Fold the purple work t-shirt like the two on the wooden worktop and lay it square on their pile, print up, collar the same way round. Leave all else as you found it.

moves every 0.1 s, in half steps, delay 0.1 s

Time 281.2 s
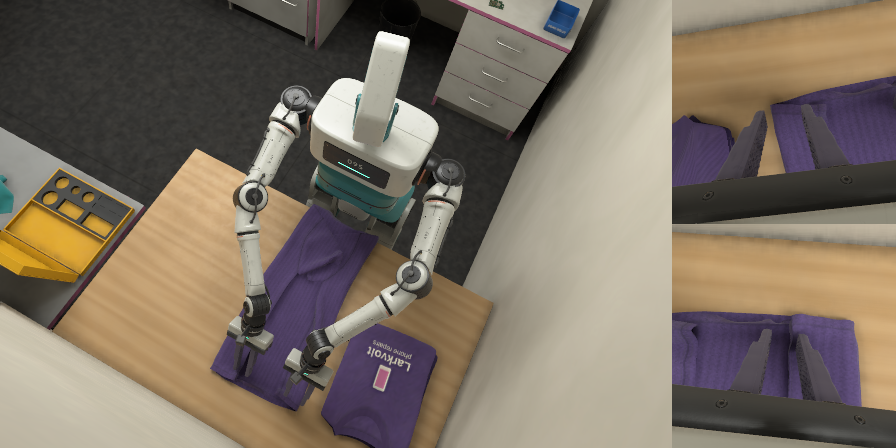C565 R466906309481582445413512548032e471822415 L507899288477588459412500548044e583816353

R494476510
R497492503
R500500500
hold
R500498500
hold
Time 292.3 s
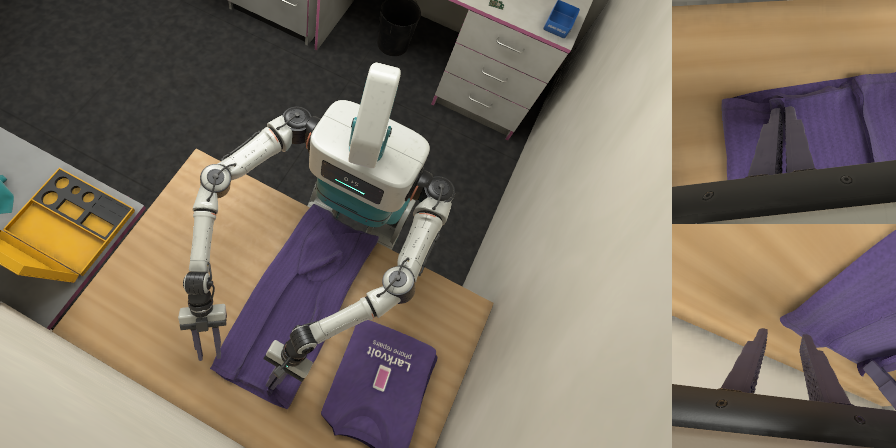C565 R442900318507578438599500511042e445834433 L488907298466588467413484547005e575835356

L486512495493498496500
L486512495491500496500
L489508497493500496500
L493504498
L498502499499500498500
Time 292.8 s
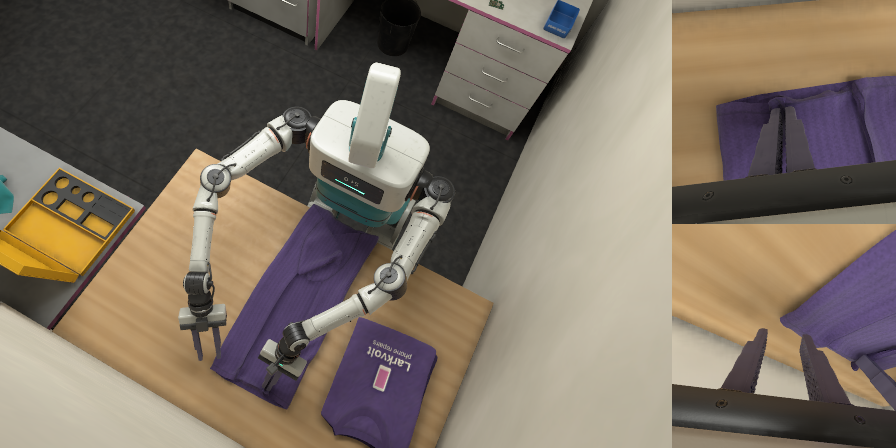C565 R442900318507578438599500511042e445834433 L485910297469587462413490548005e570836359

L499502498499500498500
hold
hold
L500500500
L500500500500500500509
hold
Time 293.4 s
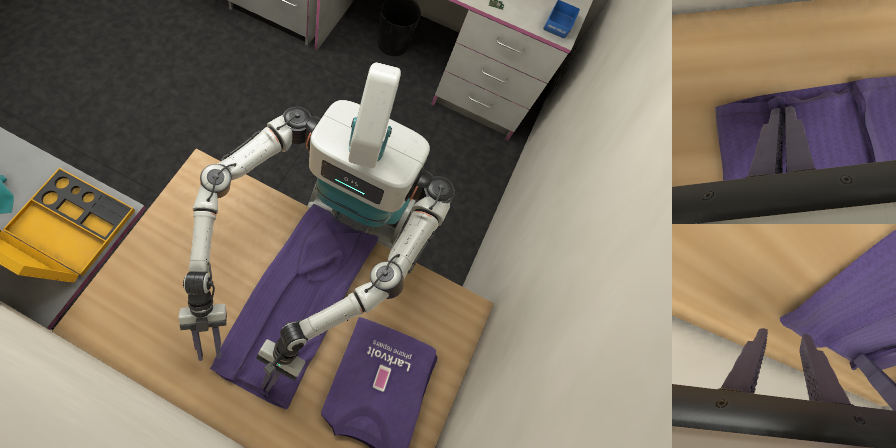C565 R442900318507578438599500511042e445834433 L485910297470587461413492548005e569837360

L501500502500500500521
L497500505
L493500504500500500521
L491500506499500502500
L490498509499500504500
L491492506500500506500
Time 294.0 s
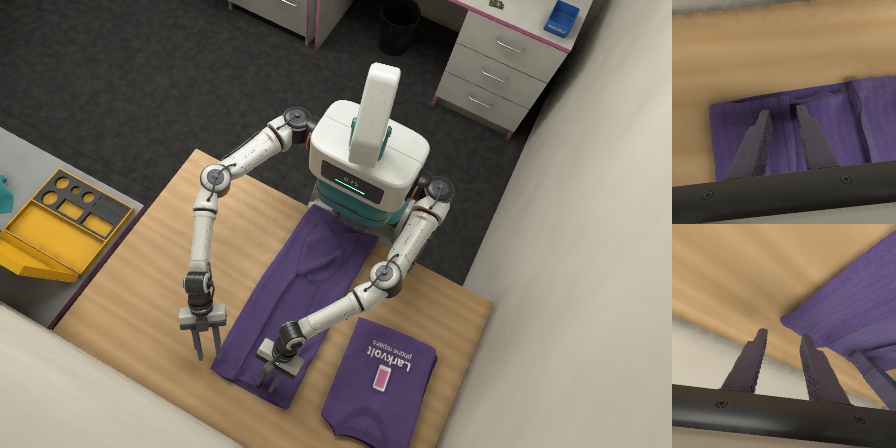C565 R442900318507578438599500511042e445834433 L483910298470587461413491548032e569837360

L493484504502500506510
L512466499502496501500
L531450492503492497500
L538456488506484500500
L532476489510476508500
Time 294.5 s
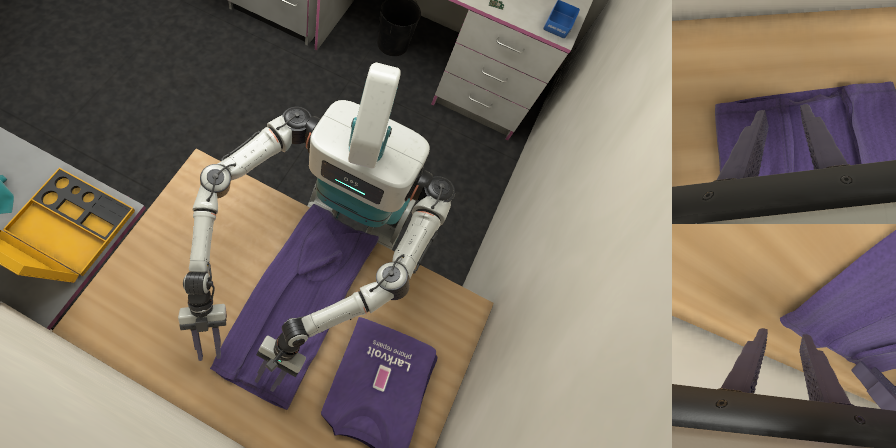C565 R442900318507578438599500511042e445834433 L485903298469587461411489545042e573832358

L530488488511472511500
L528492488512472513500
L526492489510470516500
L526492489510470516500
L524492489512470513500
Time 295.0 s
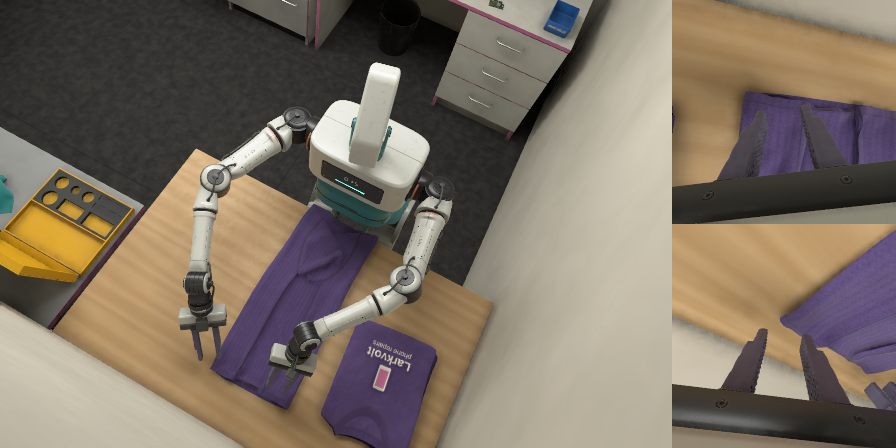C565 R442900318507578438599500511042e445834433 L494898295469587462405475519042e581828354

L522494490512470513500
L521496492512472513500
L520496490512472513500
L516498491512470513500
L516498491510470514500
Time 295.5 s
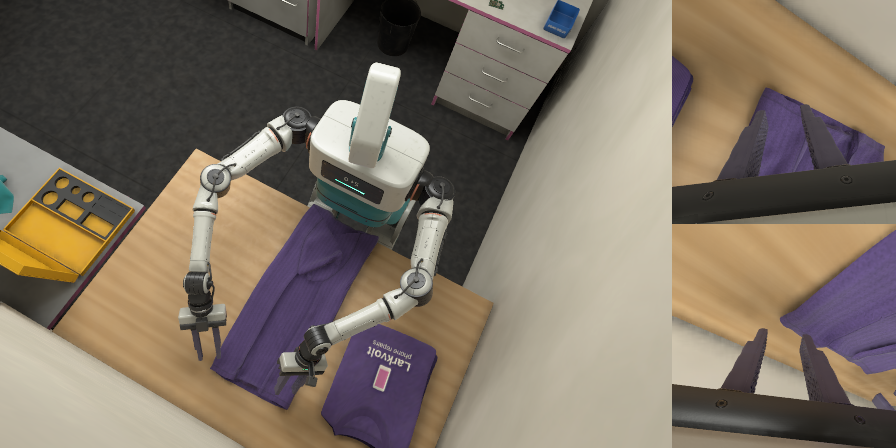C565 R442900318507578438599500511042e445834433 L500897292468587462409461486042e588827352

L513500494510470514500
L511500495512470515500
L509500494512470515500
L505500497514472515500
L503500497516472514500e504498501
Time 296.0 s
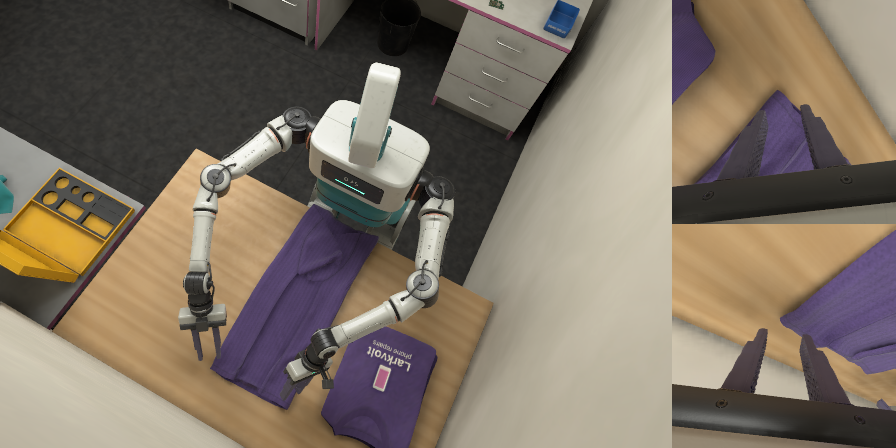C565 R442900318507578438599500511042e445834433 L503896290467587462422453459042e591828351

L505500497516472514500
L503500497516474514500
L503502497517474516500
L503500497517474516500
L503500497517474516500
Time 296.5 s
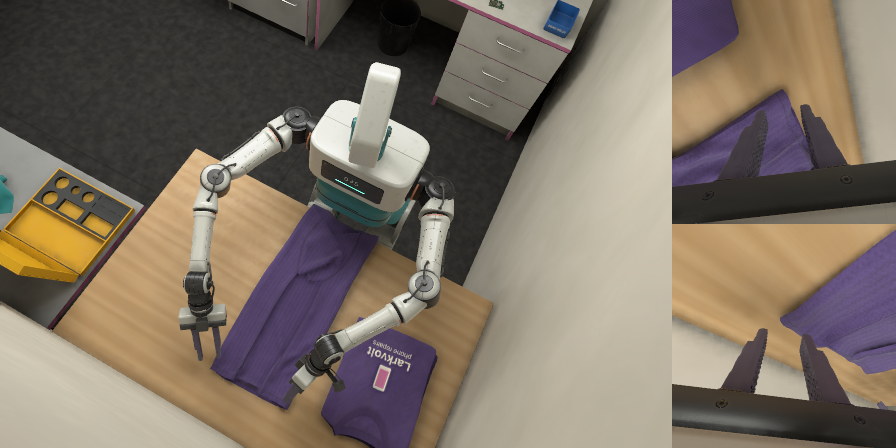C565 R442900318507578438599500511042e445834433 L504897290463587468446452431042e593829350

L503500497516472514500
L501502498516472514500
L501502498517474516500
L501502496517474516500
L501502496517474516500
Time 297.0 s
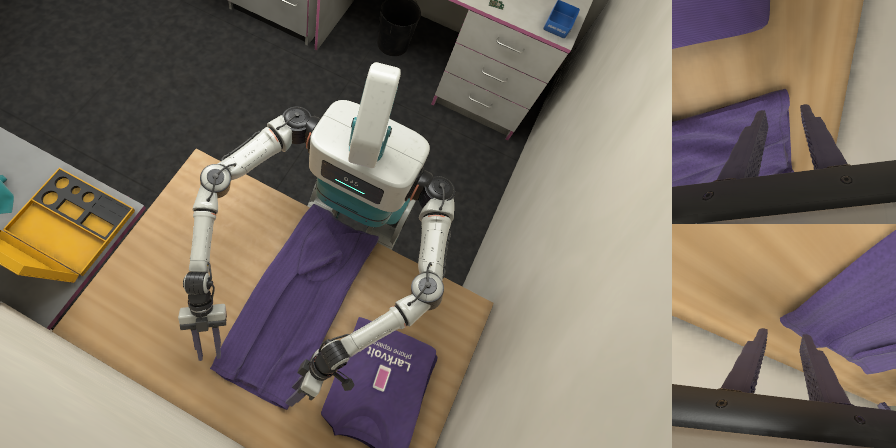C565 R442900318507578438599500511042e445834433 L505897289459587471470457415042e595830350

L499500496516474514500
L499502496516474514500
L499504496516474514500
L501504496515472517500
L498502494515472517500
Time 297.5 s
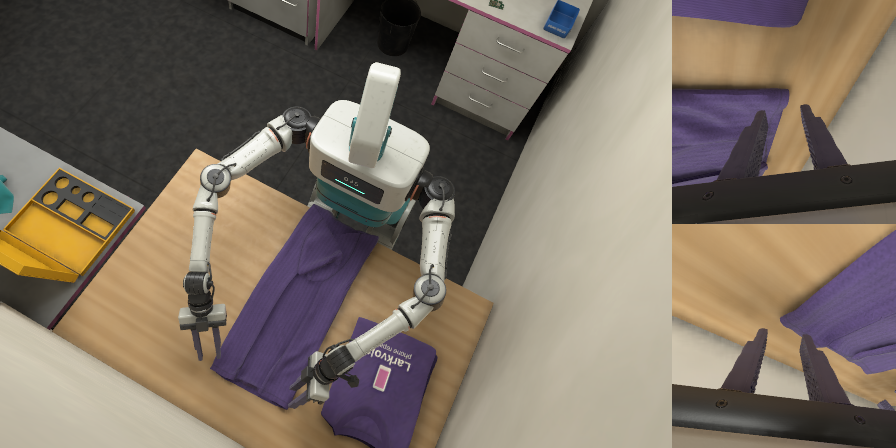C565 R442900318507578438599500511042e445834433 L505898288454585474499470405042e597832350

L497504495516474514500
L497504495516474514500
L497504497516474514500
L497506495517474516500
L496506493515474517500
